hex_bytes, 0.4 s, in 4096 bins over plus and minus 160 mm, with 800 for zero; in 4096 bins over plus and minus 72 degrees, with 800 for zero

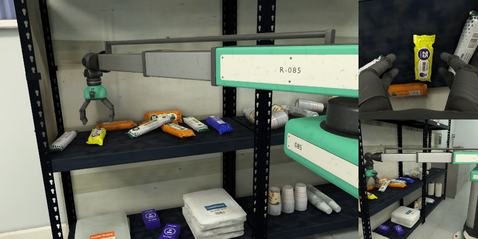R -360 310 1248, 0 100 1, -99 0 -14, 94, tips 18 -55 146, 18 55 147, -18 55 147, -18 -55 147. Camera 412, -1 25 97, 100 4 0

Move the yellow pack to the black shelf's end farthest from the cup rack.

B4957E806800800800354800800800800800800800800800800800800
